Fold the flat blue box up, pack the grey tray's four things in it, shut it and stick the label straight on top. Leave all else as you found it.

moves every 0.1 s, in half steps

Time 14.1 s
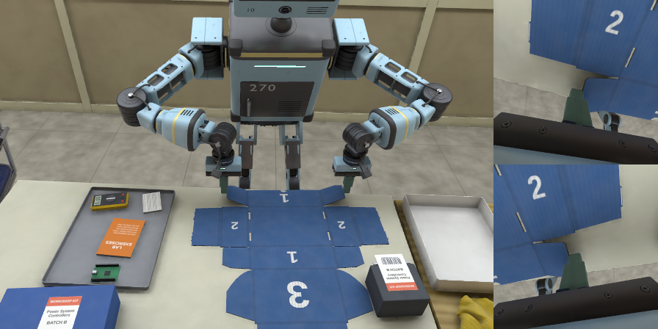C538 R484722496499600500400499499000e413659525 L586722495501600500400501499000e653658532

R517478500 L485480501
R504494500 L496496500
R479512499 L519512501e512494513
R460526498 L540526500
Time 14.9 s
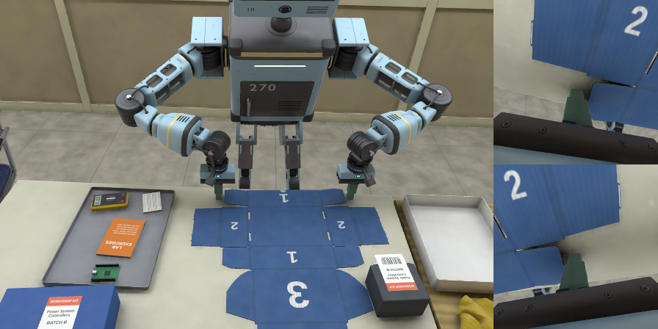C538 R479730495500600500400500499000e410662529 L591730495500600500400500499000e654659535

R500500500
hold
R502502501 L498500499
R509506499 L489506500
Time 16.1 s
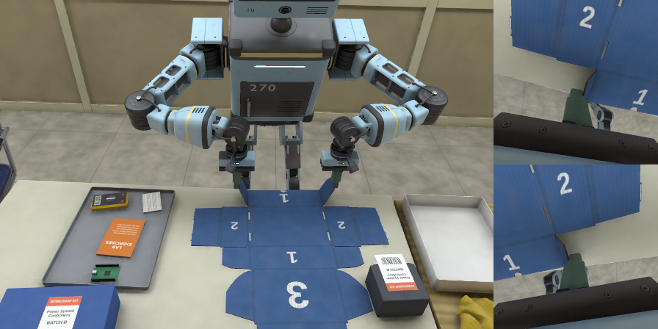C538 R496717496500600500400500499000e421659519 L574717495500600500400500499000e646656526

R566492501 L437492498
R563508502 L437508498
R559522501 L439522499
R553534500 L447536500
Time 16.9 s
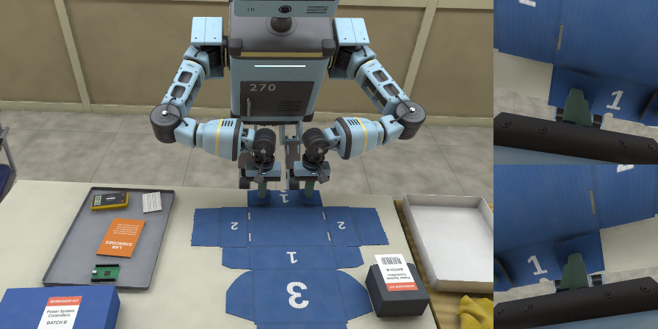C538 R515729496499600500400499499000e440666512 L554729495500600500400500499000e628665517

R504526500 L496528500
R502518501 L497516501
R500516500 L496516500
R489516496e489498502 L485516494
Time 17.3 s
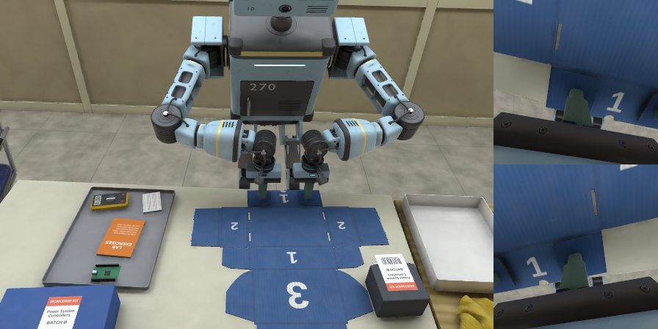C538 R515730496500600499400500499000e440667512 L554730495501600499400501499000e627666517

R474516488 L470516489
R465516485 L461516486e465504485
R467516486 L462516486
R480516491 L476516491
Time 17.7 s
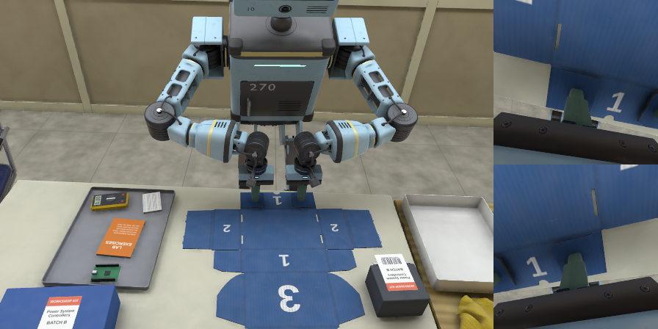C538 R509730493500600499400500499000e435666513 L547730492501600499400501499000e621666514

R491510497 L491510497
R485480499 L507480498
R471446498 L523446500
R449430498 L549430499
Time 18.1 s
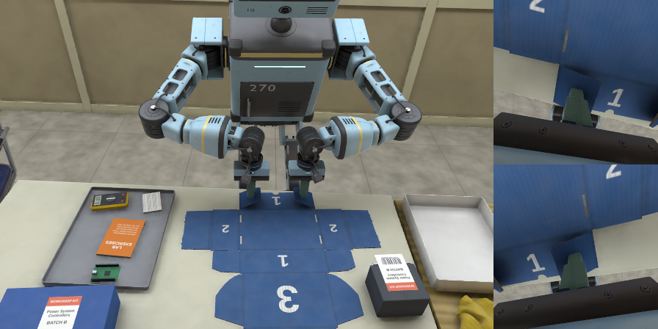C538 R504722492500600500400500499000e432663514 L551722492500600500400500499000e623663514

R432442500 L570442502
R416464497e428468533 L585464499e574470531
R409482488e428472540 L590482493e574474538
R411498469e441482538 L587498472e559484537
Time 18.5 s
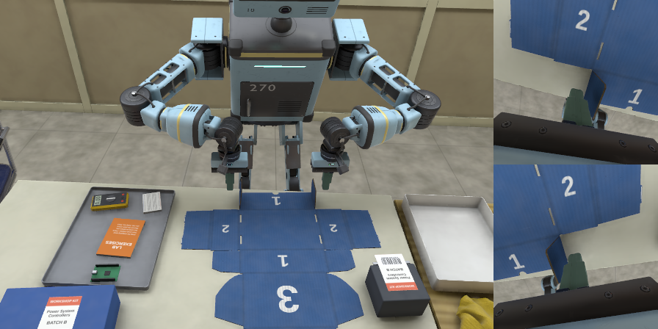C538 R486716491500600500400500499000e417656521 L569716491500600499400500499000e638657520

R418506451e459488530 L581506453e542490530
R420510441 L579510442502500501500e532492524
R423510438 L580510440e525492520
R422508439 L577510441
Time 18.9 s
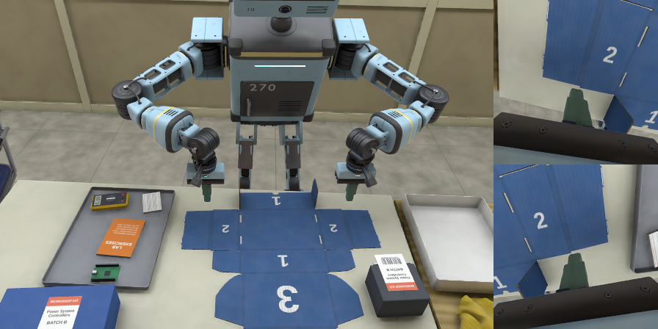C538 R469717478500600500400500499000e410654526 L587718478500600500400500499000e646655526

R422508439 L577510441
R422510439 L577510441
R425514443 L576512443
R439534452 L562532453
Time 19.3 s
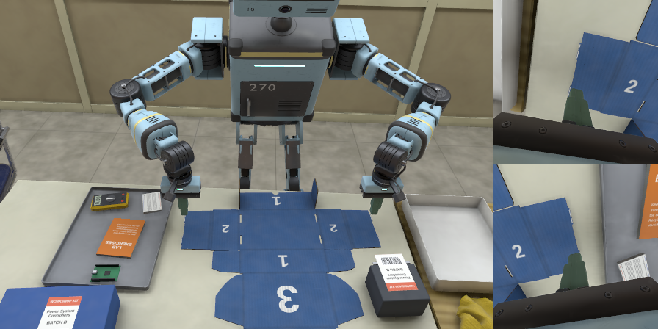C538 R452720466500600500400500499000e408654528 L603720466500600500400500499000e648655527

R454550464 L547550466
R475538482 L526538482
R492512493
R500500500
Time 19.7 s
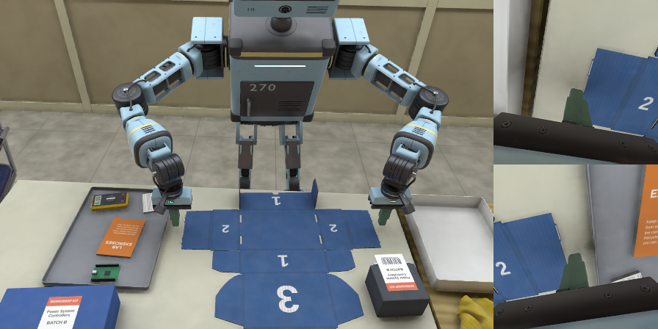C538 R447726462500600500400500499000e410657527 L608726463500600500400500499000e647657527

L499502502
hold
hold
R506520502 L497518501
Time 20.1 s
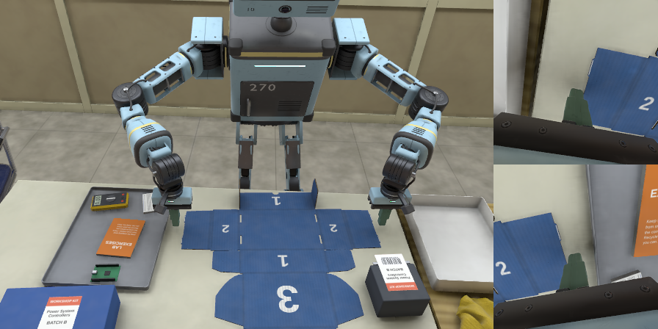C538 R447727462500600500400500499000e410657528 L608727463500600500400500499000e647657527

R511536506 L497534501e496508499
R511532504 L497532501
R506514500500502500500e504500495 L496514499
R508504501 L491504501
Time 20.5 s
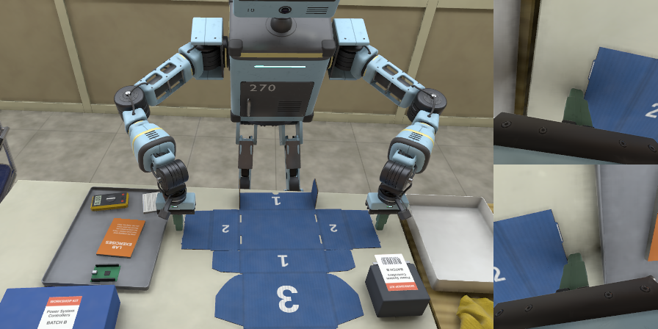C538 R449732463500600500400500499000e411659527 L607732463500600500400500499000e646659527

R511500500 L487502501
R509500499
hold
L498500499
hold
R502498501 L498498499
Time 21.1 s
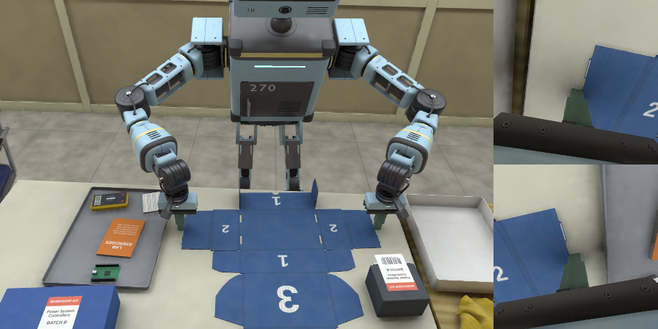C538 R451732463500600500400500500000e411659526 L606732463501600500400501499000e646659526

R504486500 L496486500
R507472498 L492472499
R511466500 L490464498
R512466502 L487464501
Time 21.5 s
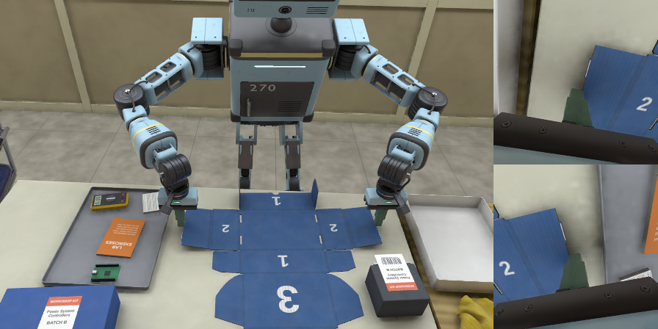C538 R451727463499600500400499500000e411657526 L605727463501600500400501499000e646658526

R516466502 L483466500
R521466501 L479468499
R523468500 L477470500
R526472499 L474470501
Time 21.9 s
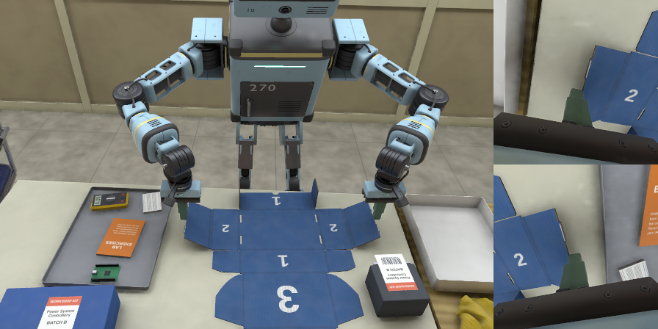C538 R454719463499600500400499500000e411654525 L602720463501600500400501499000e646655525

R530474500 L470472500
R529476502 L470476500
R521486501 L478486501
R506494500 L491494501
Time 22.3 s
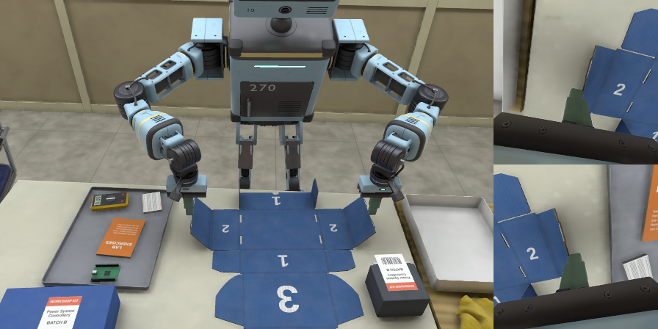C538 R459715463499600500400499500000e412653524 L598715463501600500400501499000e644654524

R487484500 L511484500e509486505
R475472493 L524472494
R491478460496500499500 L511478459496502500500
R512498426492500499500e544496463 L490498424491500501500
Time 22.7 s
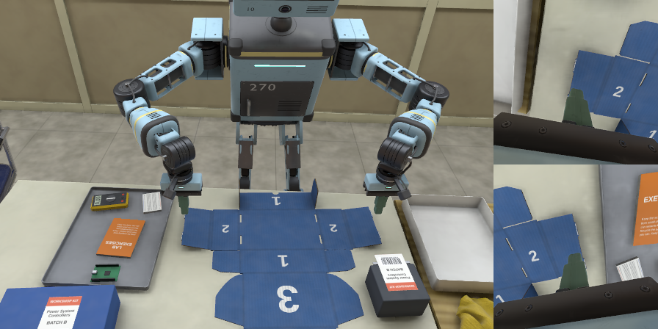C538 R456711457500600498400500500000e413651523 L600711457500600498400500500000e644651523

R530510407489500500500e565500451 L471508406489500500500
R537516411489500500500e570506453 L463514410489500500500
R551524425487500500500e573510459 L450522422487500500500
R559538439487500500500 L441536436487500500500
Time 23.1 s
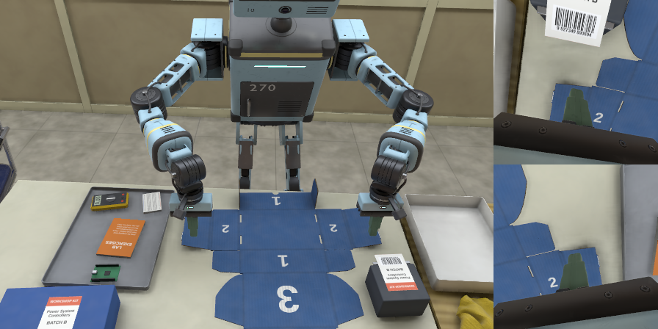C538 R466715439500599490400500500000e427652513 L591716439500600490400500500000e629653514

R551556455491500501500 L450554452489500500500
R534570472493500502500 L467568469492500499500
R517548487 L484548486
R506516496 L493516495
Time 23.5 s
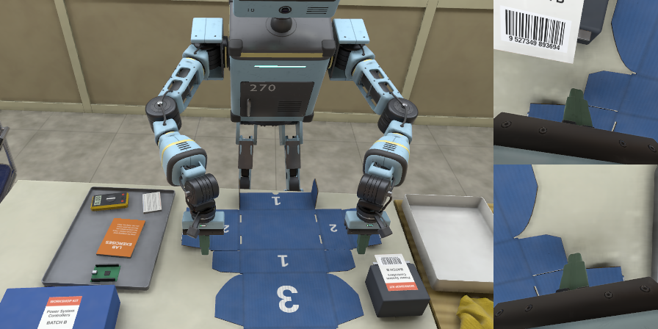C538 R472726434500599486400500500000e438658510 L585726434500599486400500500000e618658510

R500500500
hold
R500504500 L500504500
R505520498 L497520501
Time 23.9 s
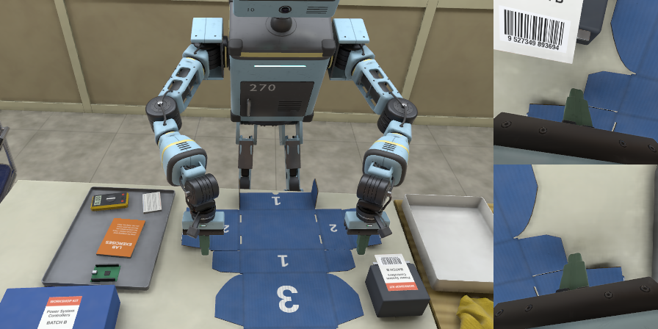C538 R472726434500599486400500500000e439658510 L585727434500599486400500500000e617659510

R508534496 L496534500
R508530496 L496530500
R504516500 L496514500
R508504501 L492504499
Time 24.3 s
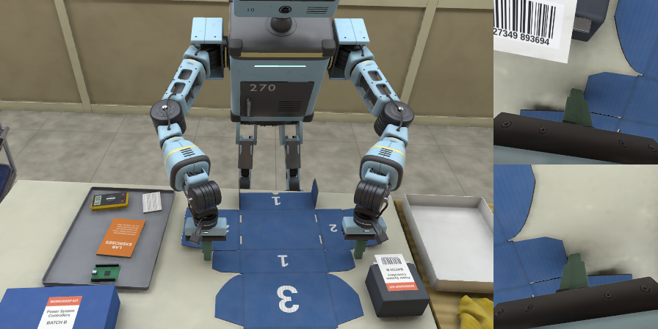C538 R473732433500599486400500500000e442661509 L584732434500599486400500500000e615661510

R513502500 L487502500
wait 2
L498500499
hold
R506498500 L498496499
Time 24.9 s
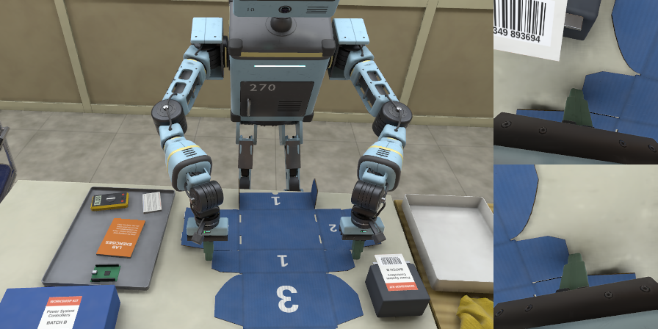C538 R474732433499599486400499500000e443661509 L583732434501599486400500500000e614662510

R509484499 L496484500e505484498
R509468499 L491468501
R513460500 L487460501
R516462502 L485462501
